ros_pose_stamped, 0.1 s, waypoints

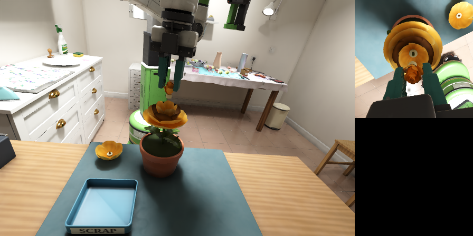R 765 -281 282, 0 0 -100, -64 -77 0, 27. Camera 1136 -459 410, -76 44 -47, 43 89 14
pose: {position: {x: 0.7654, y: -0.2811, z: 0.2817}, orientation: {x: 0.941, y: -0.340, z: -0.001, w: 0.001}}
gripper: {position: 0.0270}

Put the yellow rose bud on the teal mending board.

pose: {position: {x: 0.7688, y: -0.2236, z: 0.2751}, orientation: {x: 0.941, y: -0.339, z: 0.000, w: 0.001}}
gripper: {position: 0.0219}
